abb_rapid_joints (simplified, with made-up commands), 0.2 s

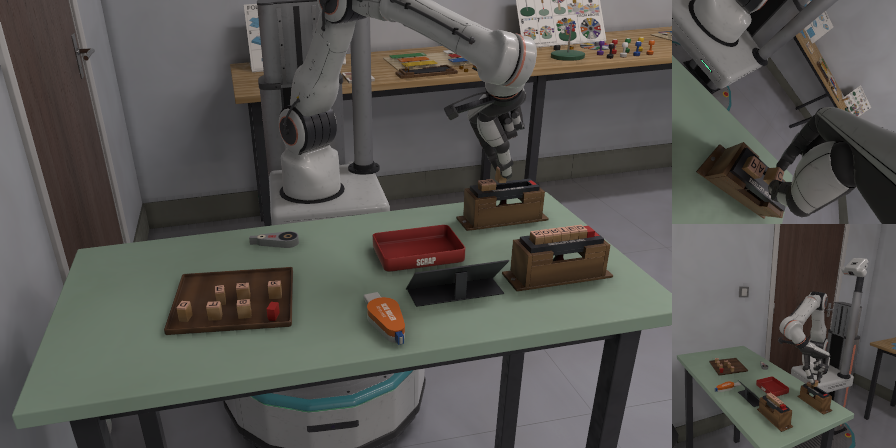R joints -34 21 85 -9 122 161, 398 378 125, -1 33 -94, -100 -4 0, 7, tips 21 45 176, 22 82 178, 9 64 89, -14 61 80, -31 59 72. Torso joints 352. Camera 1561 -76 610, -89 8 -45, 11 99 -5
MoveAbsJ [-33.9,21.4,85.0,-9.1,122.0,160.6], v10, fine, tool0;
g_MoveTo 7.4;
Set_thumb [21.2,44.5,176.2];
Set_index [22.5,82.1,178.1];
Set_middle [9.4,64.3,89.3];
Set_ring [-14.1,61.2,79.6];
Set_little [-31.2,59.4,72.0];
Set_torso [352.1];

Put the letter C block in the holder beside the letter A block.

MoveAbsJ [-33.8,21.5,85.7,-8.6,121.1,160.5], v30, fine, tool0;
g_MoveTo 0.0;
Set_thumb [23.6,60.1,172.1];
Set_index [24.7,67.2,173.1];
Set_middle [9.3,64.2,89.0];
Set_ring [-14.3,61.5,79.4];
Set_little [-30.7,59.4,72.0];
